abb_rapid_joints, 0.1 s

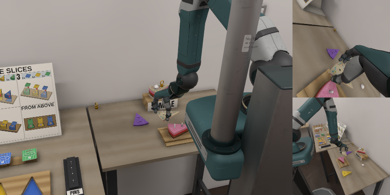R joints -25 47 133 -38 -1, 439 189 93, 1 -1 -100, 90 43 0, 55, tips 15 11 125, 22 79 126, 4 83 125. Torso joints 770. Base. Camera -562 445 785, 84 -16 -51, -17 -98 2
MoveAbsJ [-24.5,47.3,133.2,-37.8,-1.5], vmax, fine, tool0;
g_MoveTo 54.7;
Set_thumb [14.7,11.2,124.7];
Set_index [21.6,78.7,125.6];
Set_middle [3.9,83.0,125.2];
Set_torso [769.8];
Set_base [0.0,0.0,0.0];

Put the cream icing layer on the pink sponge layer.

MoveAbsJ [-22.5,47.7,138.6,-43.0,-1.9], vmax, fine, tool0;
g_MoveTo 40.1;
Set_thumb [14.6,18.1,124.5];
Set_index [21.2,75.8,125.4];
Set_middle [4.4,79.4,124.6];
